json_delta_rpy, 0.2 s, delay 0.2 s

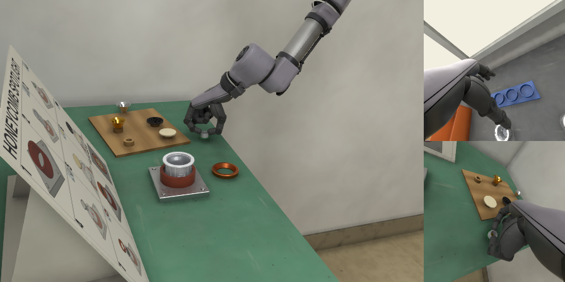R 150 -536 15, 0 0 -100, 61 -79 0, 6, tips 15 30 108, 22 58 110, 5 44 68, -12 41 61, -27 39 55. L 593 425 256, 0 0 -100, -100 0 0, 96, tips 15 12 123, 26 -105 124, 5 -106 125, -16 -106 122, -40 -102 103. Base. Camera 656 225 437, -52 -74 -43, -83 55 6

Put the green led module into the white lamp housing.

{"right": {"position": {"x": 19.4, "y": 18.8, "z": 21.4}, "grip": 0.00, "thumb": {"thumb_x": 0.1, "thumb_y": 1.0, "thumb_z": 0.1}, "index": {"index_x": 0.0, "index_y": -0.9, "index_z": -0.3}, "ring": {"ring_x": -0.1, "ring_y": 0.5, "ring_z": -1.3}, "little": {"little_x": -0.2, "little_y": -0.1, "little_z": -0.9}}}
